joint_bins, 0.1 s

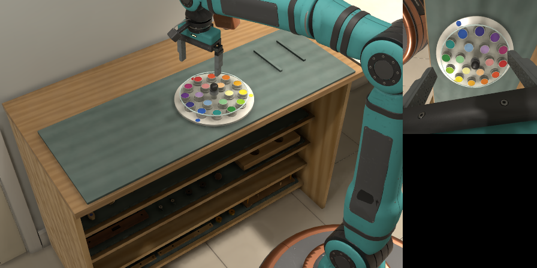R joints -24 -2 104 0 78 82, 588 230 190, 0 0 -100, 85 53 0, 110. Camera -590 687 1123, 68 -26 -69, -38 -93 -2

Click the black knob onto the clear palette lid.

128 128 128 128 128 128 255
